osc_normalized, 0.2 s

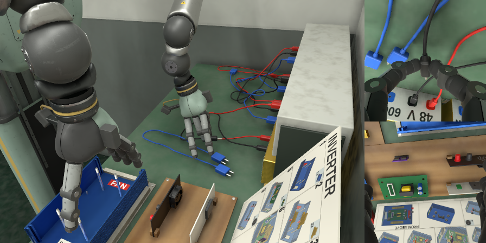R 474 -282 215, 0 0 -100, 0 100 0, 126, tips 0 -75 145, 23 74 147, 0 74 147, -23 74 147. L 512 105 49, 35 1 -94, -22 97 -7, 7, tips 0 13 144, 23 -90 139, 0 -12 146, -23 -90 139. Base. Camera 759 -521 567, -38 73 -57, 91 42 -7

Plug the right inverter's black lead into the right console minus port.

[0.000, 0.000, 0.000, 0.000, 0.000, 0.000, -1.00, 0.000, 0.000, 0.000, 0.000, 0.000, 0.000, 0.000, 0.000, 0.000, 0.000, 0.000, 0.000, 0.035, 0.008, 0.219, -0.002, 0.001, -0.043, 1.00, 0.000, 0.000, 0.000, 0.000, 0.030, 0.020, 0.000, 0.000, 0.000, 0.000, 0.028, 0.017, 0.000, 0.000, 0.000]
